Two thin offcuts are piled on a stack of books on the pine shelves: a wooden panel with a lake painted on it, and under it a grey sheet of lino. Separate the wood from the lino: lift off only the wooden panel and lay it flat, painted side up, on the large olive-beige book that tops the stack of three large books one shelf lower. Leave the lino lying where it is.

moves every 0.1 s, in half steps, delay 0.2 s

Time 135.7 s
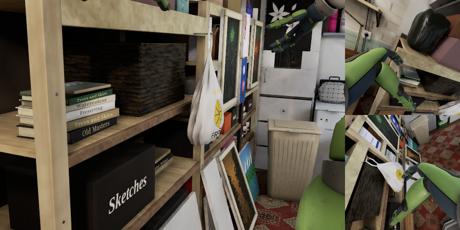C512 R575497510414549515538541583118t515472641i523610644m506610644e645435393 L480484397504551586598517486118t515527641i523390644m506390644e550430269

hold
R500504500 L500504500
R500514500e500516500 L500514500e500516500
R500532500e500534500 L500532500e500534500
R500550500e500550500 L500550500e500550500
R500562500e501556503 L498564499e495556501
R500564500e502556504 L498566499e495556501
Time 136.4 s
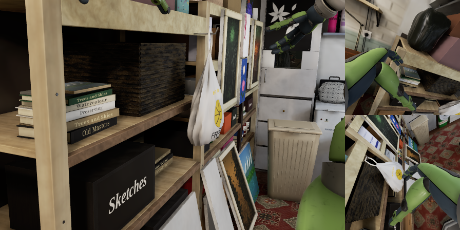C512 R575499510414549515538541583118t515472641i523610644m506610644e646437394 L480486397504551586598517486118t515527641i523390644m506390644e550432269

R500564500e502556504 L500564500e495556501
R500556500e500556500 L500556500e500556500
R501554498e498556499 L501554498e501556498
R500554500e498556499 L501554498e500556500
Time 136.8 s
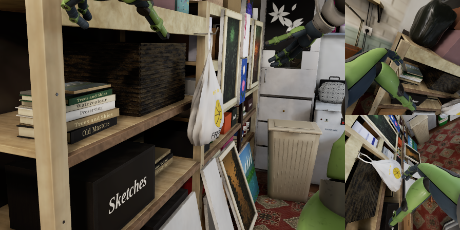C512 R575510510414549515538541583118t515472641i523610644m506610644e646446394 L480497397504551586598517486118t515527641i523390644m506390644e549441269

R500554500e500556500 L501554498e500556500
R500552500e500556500 L500552500e502554501
R500542500e499554495 L500542500e507554500
Re497540494 Le507540500
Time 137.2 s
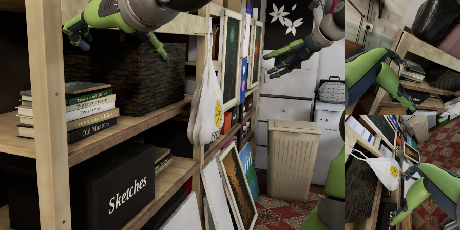C512 R575519510414549515538541583118t515472641i523610644m506610644e646455394 L480506397504551586598517486118t515527641i523390644m506390644e549450269

R500510500 L500510500
hold
hold
R487500495506494497500t500502501i500498500m500498500
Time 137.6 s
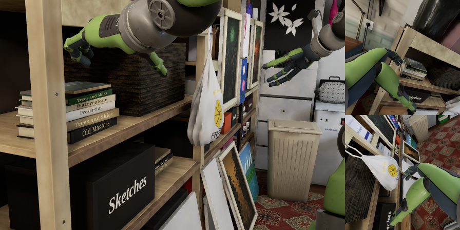C512 R575524510414549515538541583118t515472641i523610644m506610644e645463393 L480511397504551586598517486118t515527641i523390644m506390644e550458269

R474498489515490495500t500507502i500493500m500493500
R457494482524482491500t500511502i500488500m500488500
R449494479528478488500t500510502i500488500m500488500
R440492479531476486500t500508503i500488500m500488500
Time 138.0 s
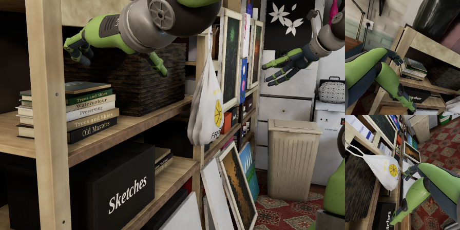C512 R574524510415550515537538585117t515475642i523607644m506608644e646463393 L480511397504551586598517486118t515527641i523390644m506390644e550458269

R436488479534474485500t500510500i500488500m500488500
R431482480538474487500t500508499i500488500m500488500
R429478483538474487500t500504498i500488500m500488500
R426474484538474490500t500505500i500488500m500488500
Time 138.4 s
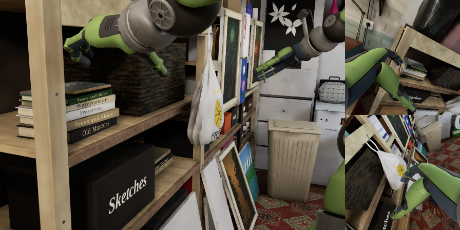C512 R565523506417554513528520594089t515488645i523591644m506592644e648464394 L480511397504551586598517486118t515527641i523390644m506390644e550458269

R422470487538474490500t500507499i500488500m500488500
R419466485540474491500t500509500i500488500m500488500
R415466483540474491500t500507501i500488500m500488500
R412468480539476493500t500510501i500495500m500495500
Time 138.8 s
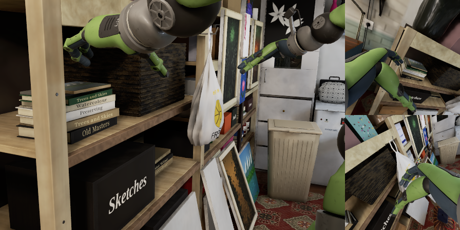C512 R553520504419557512514498599067t515494644i523575644m506576644e649463397 L480511397504551586598517486118t515527641i523390644m506390644e550458269

R409470477541476494500t500510501i500495500m500495500
R406472475541476494500t500511501i500497500m500497500
R404474469542478495500t500512501
R400476464541478497500t500504501m500499500
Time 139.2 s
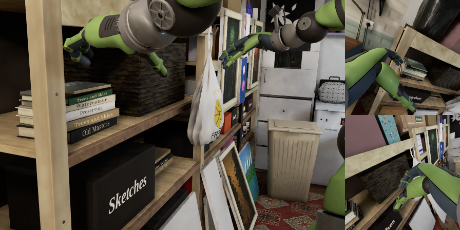C512 R538514501420558514499475597045t515505646i523565644m506566644e645461403 L480511397504551586598517486118t515527641i523390644m506390644e550458269

R399480459541478497500t500507501i499494498m500496499
R397484454541478497500t500501500i500500499m500499500
R398490449543480498500t500503499i500501500
R399496443543482498500t500503499e429478526
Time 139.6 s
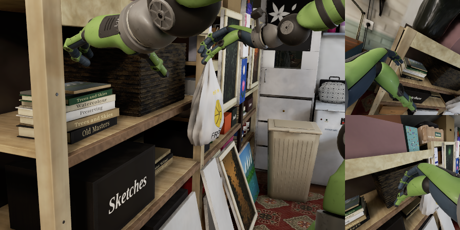C512 R522510496420557518486453587032t515514647i523561644m506562644e637457407 L480511397504551586598517486118t515527641i523390644m506390644e550458269

R402500438543482498500t500507500i500496499m500498499e431480531
R408504432543482498500t500517501i499490497m500495498
R414506429545482499500t499499500i500501501m500501500
R421512426546484497500
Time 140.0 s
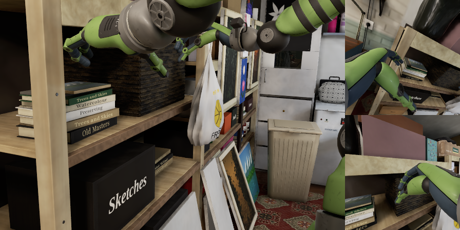C512 R505509487419554523476433570026t515520647i523561643m506562644e626453411 L480511397504551586598517486118t515527641i523390644m506390644e550458269

R426514424546484497500
R434518424544486496500
R441518426541486497500e454502582
R452516432539488497500e458506582
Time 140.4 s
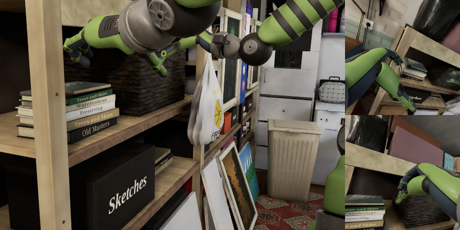C512 R491510475418549529468418548027t514520647i523562644m506562643e617451420 L480511397504551586598517486118t515527641i523390644m506390644e550458269

R462514438534490497500
R471512451529492498500
R479508460522494499500
R486504476
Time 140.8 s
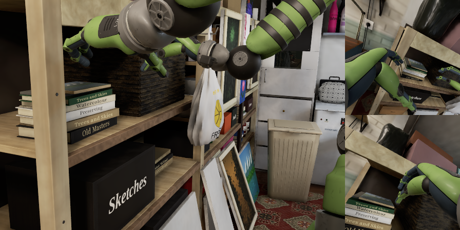C512 R482513464416543534464410526028t514520647i523562644m506562643e610452433 L480511397504551586598517486118t515527641i523390644m506390644e550457269

R494500487505496499500
hold
hold
hold
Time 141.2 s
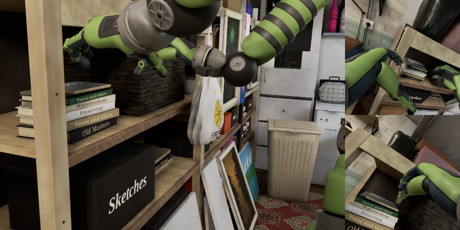C512 R479514459416541536463409516028t514519647i523562644m506562643e607454443 L480511397504551586598517486118t515527641i523390644m506390644e550458269

hold
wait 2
R503498499
hold
hold
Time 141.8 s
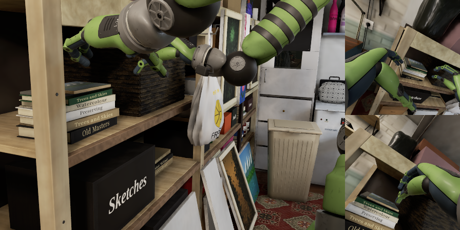C512 R479514459416541535462409516028t514519647i523562644m506562643e608453442 L480511397504551586598517486118t515527641i523390644m506390644e550458269

hold
R481504505
R457510510502502501500
R429516518e437572674
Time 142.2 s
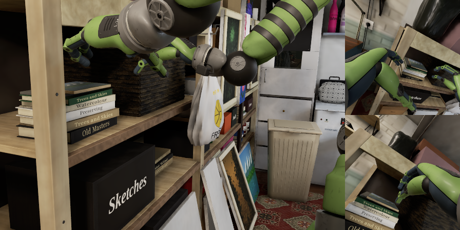C512 R479514459416541535462409516028t514519647i523562644m506562643e608453442 L480511397504551586598517486118t515527641i523390644m506390644e550458269

R409522525e415588673
R392522529498502499500e402590639
R380520534498500496500e399586612
R375512543497500494500e406578581
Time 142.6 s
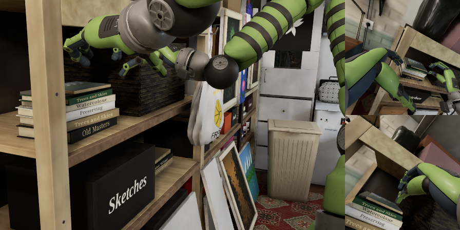C512 R467516462416541536463409516028t514519647i523562644m506562643e600463464 L480511397504551586598517486118t515527641i523390644m506390644e550458269

R373504550498500492500e414568559
R373500555496500491500e419562543
R375498554496500491500e419558531
R384498550e423554524
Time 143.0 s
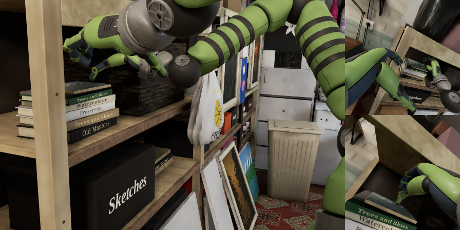C512 R446519469418545536459411518028t514519647i523562644m506562643e584476481 L480512397504551586598517486118t515527641i523390644m506390644e550457269

R396500546498500496500e429550518
R415502538498500496500e440544511
R433500530
R456500520
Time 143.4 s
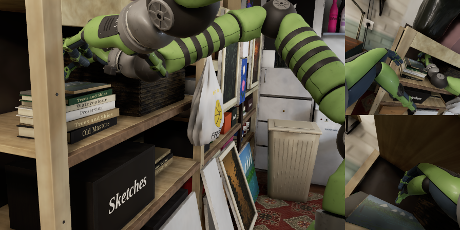C512 R427520478420549535455413519028t514519647i523562644m506562643e570485485 L480511397504551586598517486118t515527641i523390644m506390644e550457269

hold
hold
hold
R503496499
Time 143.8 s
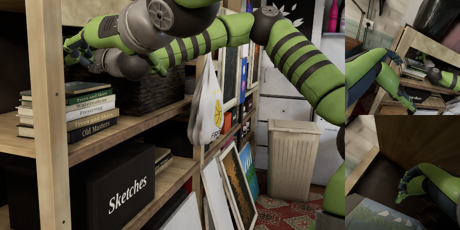C512 R419521481421550535454413520028t514519647i523562644m506562643e564490486 L480511397504551586598517486118t515527641i523390644m506390644e550458269

hold
hold
R503494499
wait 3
R501500498
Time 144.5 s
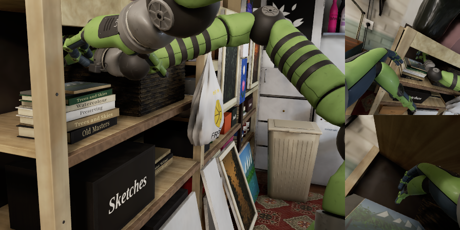C512 R419520481421550535454413520028t514519647i523562644m506562643e564490486 L480511397504551586598517486118t515527641i523390644m506390644e550458269

R502510497500498500500
R502522497
R505526496
R509520496
R518512492
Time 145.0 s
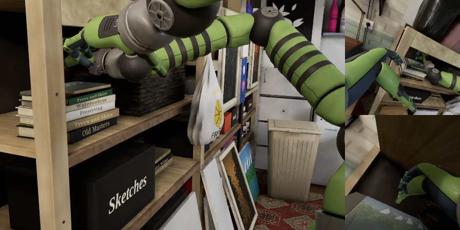C512 R419522481420550534454413520028t514519647i523562644m506562643e564491486 L480511397504551586598517486118t515527641i523390644m506390644e550458269

R528504488
R537500485
R538498483
R535498484
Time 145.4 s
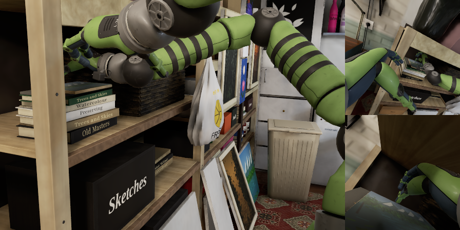C512 R422525480420550534454413519027t514520647i523562644m506562643e564491487 L480511397504551586598517486118t515527641i523390644m506390644e550458269

R529496487t501499500e518490501
R518490492
R509482496
R503470499501500503500t500499500
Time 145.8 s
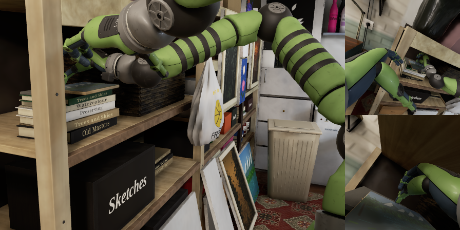C512 R427525477420550534454413519027t515520647i523562644m506562643e568488486 L480511397504551586598517486118t515527641i523390644m506390644e550458269

R502464497
R510468494503500506500
R523478488503500506500
R541490482506500510500
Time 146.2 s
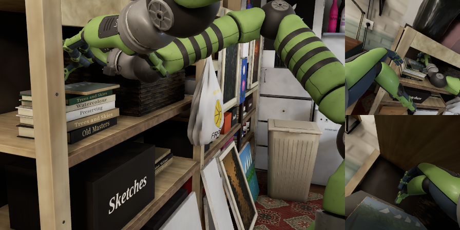C512 R428520477420549534455413519028t515519647i523562644m506562643e570486486 L480511397504551586598517486118t515527641i523390644m506390644e550458269

R559496474506500513500
R579500468506500517500e539488504
R596504459508500521500e542488504
R606506453509500524500e539490504
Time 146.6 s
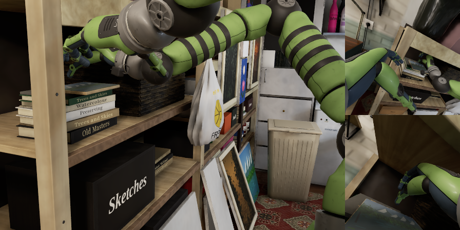C512 R434518474417543536460410517028t515519647i523562644m506562643e573484485 L480511397504551586598517486118t515527641i523390644m506390644e550458269

R610510451512500528500e530494504
R604516454513500529500e514508511
R592522462514500531500e497524521
R577528469514500531500e477542531
